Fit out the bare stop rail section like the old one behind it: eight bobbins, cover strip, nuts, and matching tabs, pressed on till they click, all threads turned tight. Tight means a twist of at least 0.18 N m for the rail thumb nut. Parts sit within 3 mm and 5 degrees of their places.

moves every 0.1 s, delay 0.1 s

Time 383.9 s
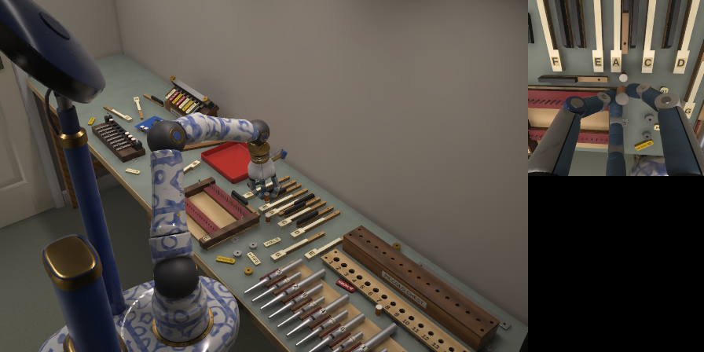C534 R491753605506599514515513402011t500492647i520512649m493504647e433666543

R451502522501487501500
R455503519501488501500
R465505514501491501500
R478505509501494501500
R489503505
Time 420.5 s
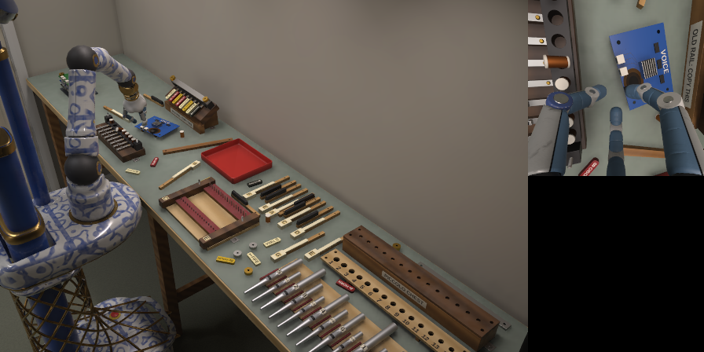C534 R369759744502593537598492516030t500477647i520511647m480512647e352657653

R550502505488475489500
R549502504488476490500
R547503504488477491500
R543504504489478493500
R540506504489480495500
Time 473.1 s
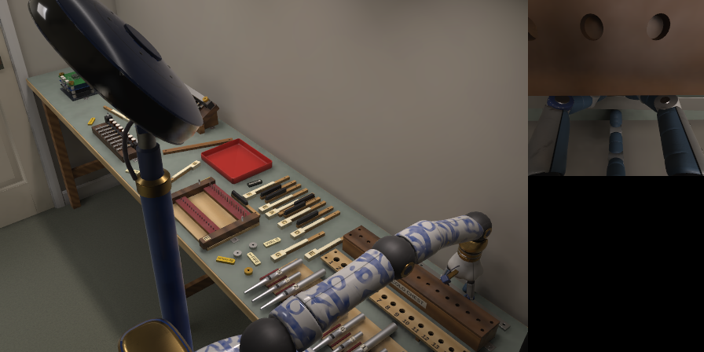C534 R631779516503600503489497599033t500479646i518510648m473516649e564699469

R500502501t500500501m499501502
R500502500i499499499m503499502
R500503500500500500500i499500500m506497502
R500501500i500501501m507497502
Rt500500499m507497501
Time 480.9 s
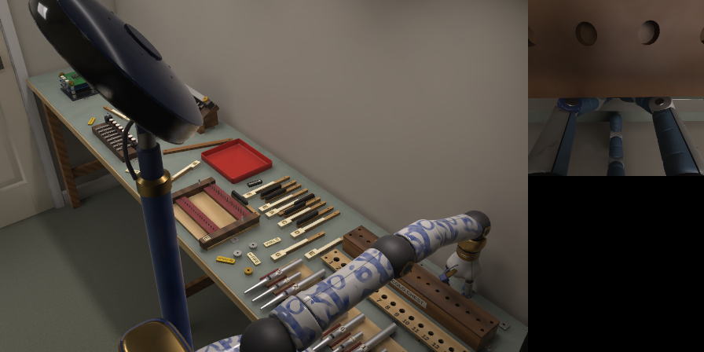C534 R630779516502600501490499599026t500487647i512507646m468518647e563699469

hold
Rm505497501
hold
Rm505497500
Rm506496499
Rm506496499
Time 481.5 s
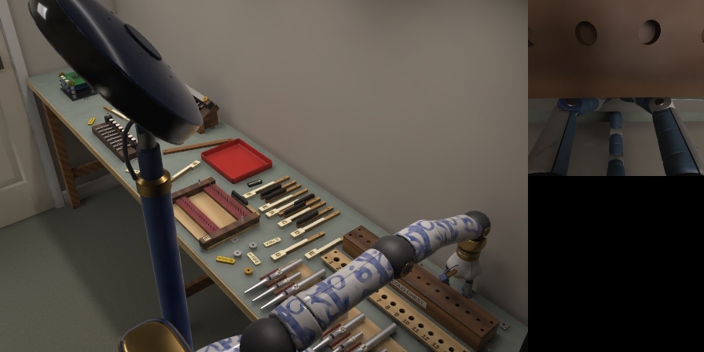C534 R630779516502600501490499599023t500487647i512507646m472516647e563699469

Rm507496499
Rm507497499
Rt500500499m507496498
Rm508496497
Rt500501498i499501500m509495497
Ri499502500
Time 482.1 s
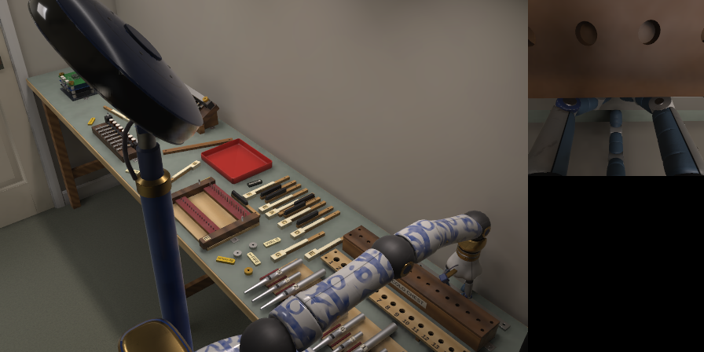C534 R630778516502600502490499599021t500486646i512506647m476514647e563699469

Rt500502499i498503500m509496497
R499501501
R496501506
R492501513
R489502517t500500502i499500500m498501502
R488502518i498501499m497501502
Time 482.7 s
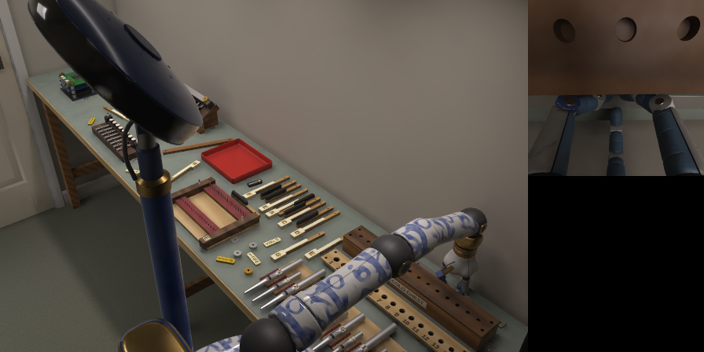C534 R628778519502600501490499599018t500487646i513506647m480512646e563700471

R488502518t500500502i497501499m496502502
R488503518m496504502
R490503516i497502500m499506502
R492502513t500501499i499503501m502505501
R493501511
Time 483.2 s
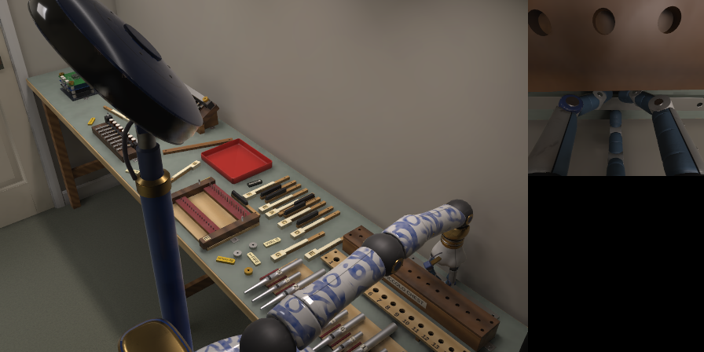C534 R623778528502600501490499599021t500486648i510506646m474515649e560703475

R494501509
R495501508t500500499i504500501m505493498
R495501507500499500500i505499501m506490497
Ri506499501m505489497
Ri504500500m506490497
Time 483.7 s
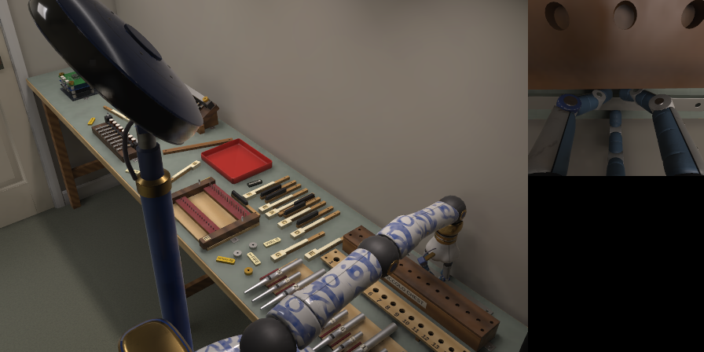C534 R620779532502600501489499599023t500485647i513506647m475513648e558707478

R500500500t500502499i499501500m508493497
Rt500504498i497501499m509496497
hold
Rt500501500m503502499
Ri500499500m501500500
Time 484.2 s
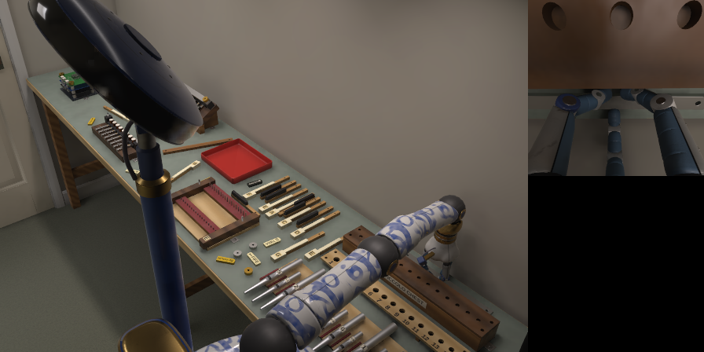C534 R620778532502600501489499599022t500486646i514507647m476511648e558707478

Rt500498500i501500500m499499500
Rt500497500i502501500m499499500
Rt500496500i503502500m498499499
Ri504502501m498500500
Rt500492500i507504500m496503499
Rt500487500i510507500m493506499
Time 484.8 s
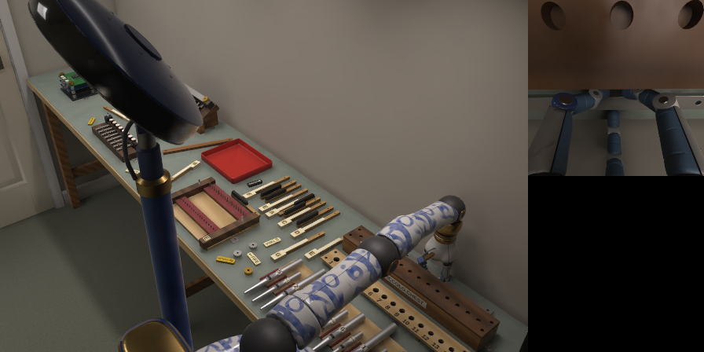C534 R620779532502600501489499599029t500481647i517508647m473511648e558707478

Ri509507499m495506499
Ri506505500m498504500
Rm502501500
Rm504499500
R500498500m505498500
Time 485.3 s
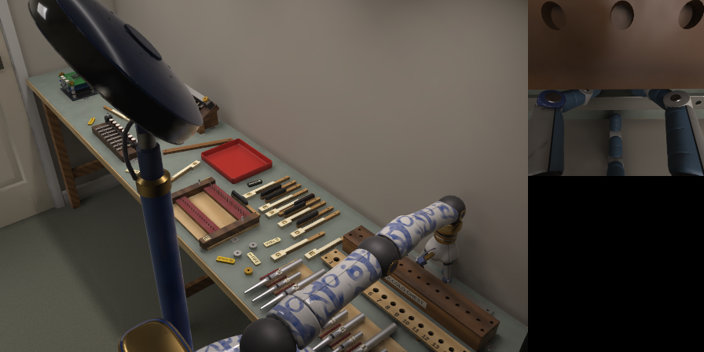C534 R620779532502600501489499599049t500469647i527515647m469517647e558707478

R499492499
R501487495
R508487484501500500500
R517491474501500499500
R523495466501500499500
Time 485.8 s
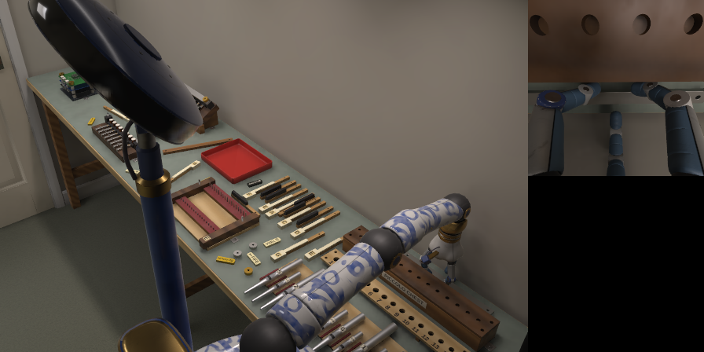C534 R622774528503600502489498599046t500469647i527515647m473515647e559700476

R526498464
R526499465501500499500
R525500467
R524499469
R524500471
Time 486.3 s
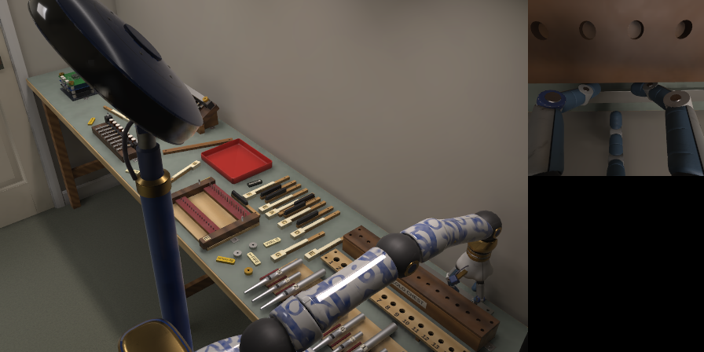C534 R636773509504600504489497599046t500469647i527515647m473515647e565694465

R523500472
R522500473
R519500477
R514501483
R507500492
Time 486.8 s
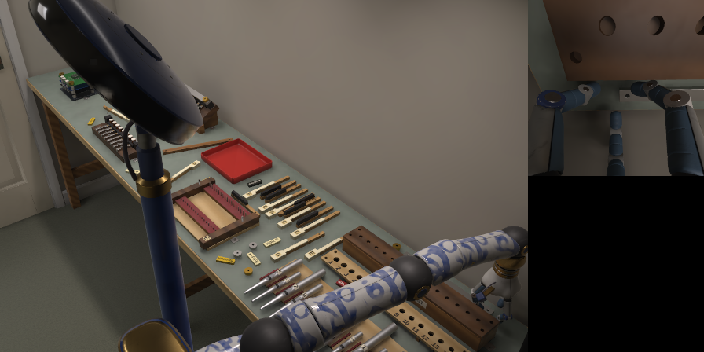C534 R647773494504600504489497599046t500469647i527515647m473515647e571704458

R502500498
hold
hold
Rt500511500i501501500m509495500
Rt500508503m507496502
Rt500508503m507496502
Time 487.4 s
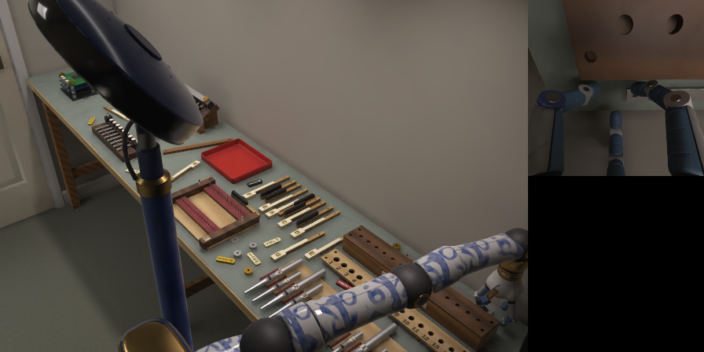C534 R648773493504600504489497599044t500471647i527515647m474515647e572709457

Rt500511500m507496501
Rt500515497m508496500
Rm509495499
Rm510494498
hold
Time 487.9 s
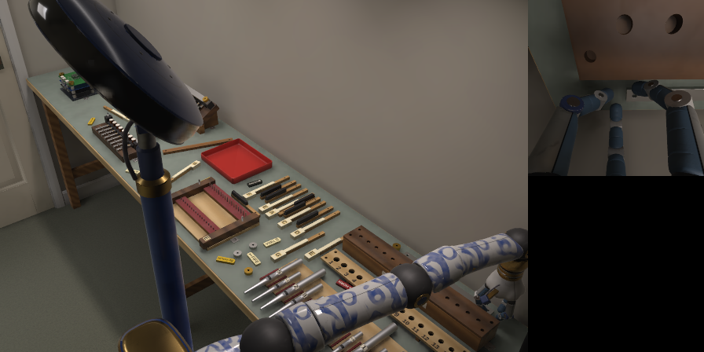C534 R648773493504600504489497599023t500490647i528516647m486508649e572709457

Rt500501500
Rm502499499
hold
hold
R499502502501499499500
R499505503501499498500
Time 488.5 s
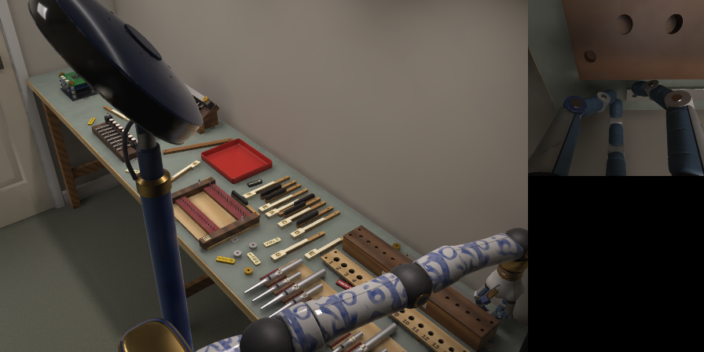C534 R649774493505600504489497599017t500492647i528516647m492504647e572709457

R499506502
R500506501
R500506500
R500505500
R500503500
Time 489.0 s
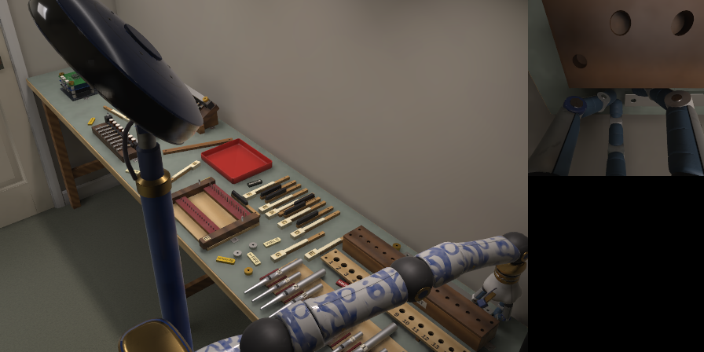C534 R648777494506600504488496599017t500492647i528516647m492504647e571704457

hold
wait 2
R500500500
R500501500
R500502500500501500500
hold
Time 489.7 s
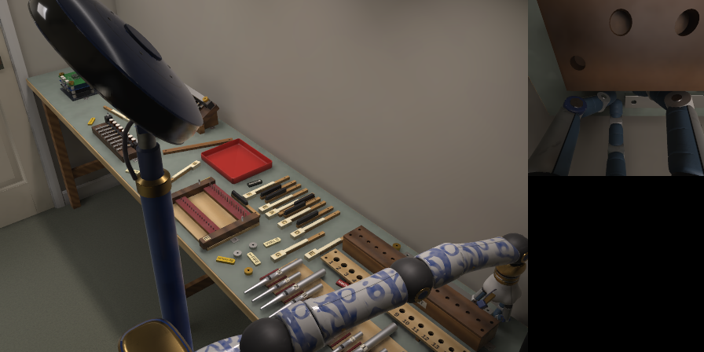C534 R648778494506600504488496599017t500492647i528516647m492504647e571705457

R500501500
R500501500
R500502500
hold
R500501500
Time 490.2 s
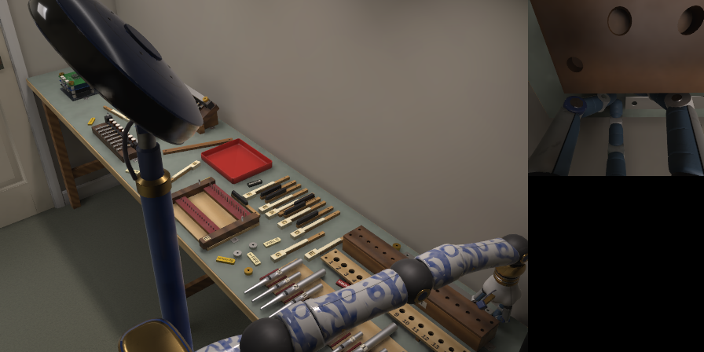C534 R648779494506600504489496599017t500492647i528516647m492504647e571706457

R500500500
Ri501500500
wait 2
Ri502500500
hold
R498499502
R495499505500499501500i500501500
R493499509
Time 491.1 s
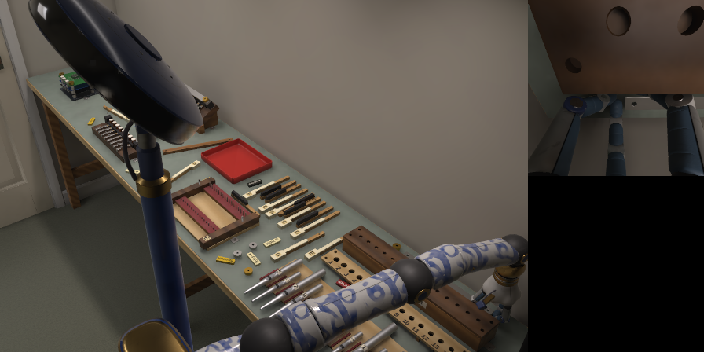C534 R648779494506600504489496599017t500492647i529516646m492504647e571705458

R493500511500500501500i499500500
R492500511
R491500511499500501500m502500499
R490500513
R489500514500500501500m503501499
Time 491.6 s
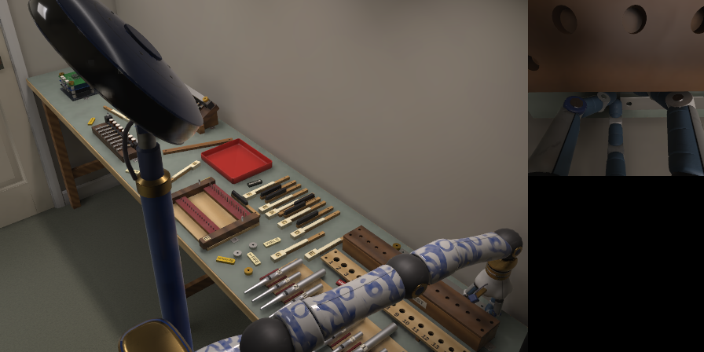C534 R644778500504600504489497599017t500492647i528516646m492504647e570705461

R488500515m504501499
R487500517500500501500m504501500
R487500518m503502500
R487500518
R486500517
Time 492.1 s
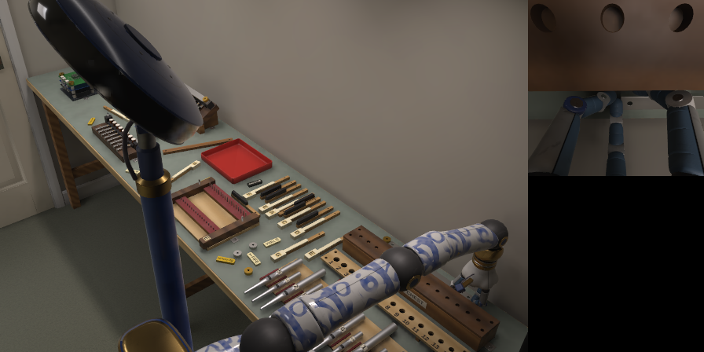C534 R638779509503600503489497599016t500492647i528516646m494504647e567704465

R486500517500500501500m501501499
R487500517m500500499
R489501515m499500499
R491500511m499500499
R496500505m499500500
